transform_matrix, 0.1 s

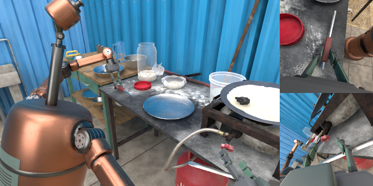R 354 -786 878, 88 46 -12, 32 -77 -56, 77. L 736 66 848, -20 -50 -84, -93 36 2, 25. Camera -231 -783 1403, 74 51 -44, 55 -84 -4
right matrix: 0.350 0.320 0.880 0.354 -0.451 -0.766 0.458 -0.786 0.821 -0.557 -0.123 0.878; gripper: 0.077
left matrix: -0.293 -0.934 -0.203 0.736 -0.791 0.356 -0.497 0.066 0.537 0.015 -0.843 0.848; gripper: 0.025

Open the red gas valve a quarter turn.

right matrix: 0.350 0.321 0.880 0.354 -0.451 -0.766 0.459 -0.786 0.821 -0.557 -0.124 0.878
left matrix: -0.147 -0.954 -0.261 0.715 -0.802 0.269 -0.533 0.031 0.578 0.131 -0.805 0.890; gripper: 0.001
